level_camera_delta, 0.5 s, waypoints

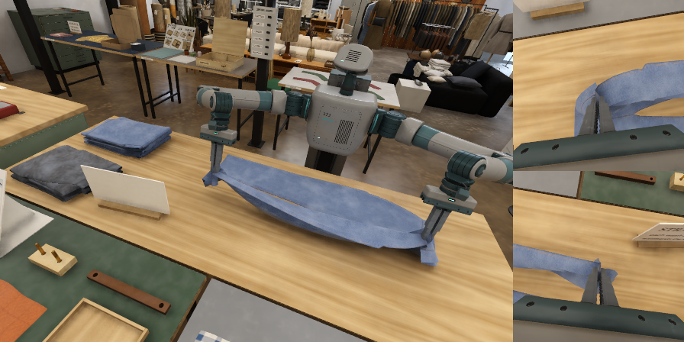R -118 602 782, -8 97 -24, -94 0 34, 6. L 618 627 521, -9 97 -24, -94 0 35, 5. Base. Camera 1617, 5 61 79, 100 -8 0

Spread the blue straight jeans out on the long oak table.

R501495507499500500500 L503495506499500500495 B384500499
